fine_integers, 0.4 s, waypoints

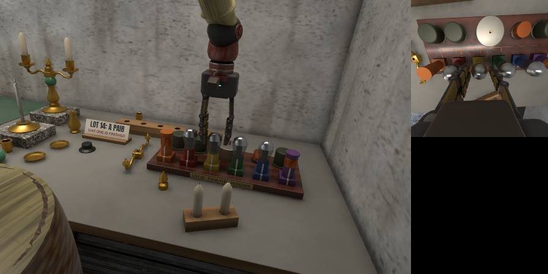R 590 -258 127, 0 -2 -100, -3 -100 2, 50. Camera -91 -339 423, 90 15 -40, 19 -98 8
59038,-25776,12735,31261,-485,37,5024

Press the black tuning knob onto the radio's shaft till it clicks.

59127,-25437,15323,31250,-478,24,5024
